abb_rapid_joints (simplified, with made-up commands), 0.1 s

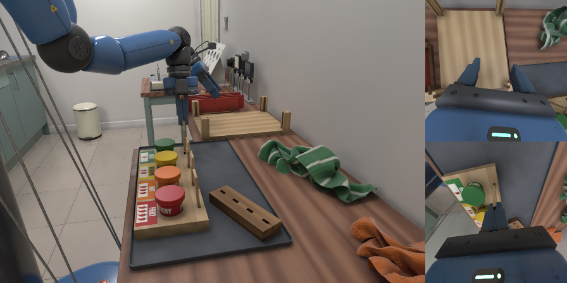R joints -42 18 78 -11 -106 131, 423 39 132, -1 -26 -97, 100 -1 0, 4. L joints 12 1 97 18 -65 150, 568 255 160, 60 -16 -79, -26 -97 0, 67. Torso joints 845. Base. Camera 345 -754 400, 19 90 -39, 98 -21 -1
T_ROB_R: MoveAbsJ [-42.3,17.7,77.6,-11.4,-105.7,130.8], v10, fine, tool0;
T_ROB_R: g_MoveTo 3.9;
T_ROB_L: MoveAbsJ [11.9,1.0,97.3,18.1,-64.5,150.4], v10, fine, tool0;
T_ROB_L: g_MoveTo 67.5;
Set_torso [845.0];
Set_base [0.0,0.0,0.0];

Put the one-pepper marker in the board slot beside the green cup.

T_ROB_R: MoveAbsJ [-42.3,17.8,77.0,-11.3,-105.0,130.9], v30, fine, tool0;
T_ROB_R: g_MoveTo 0.0;
Set_base [0.1,0.0,0.0];
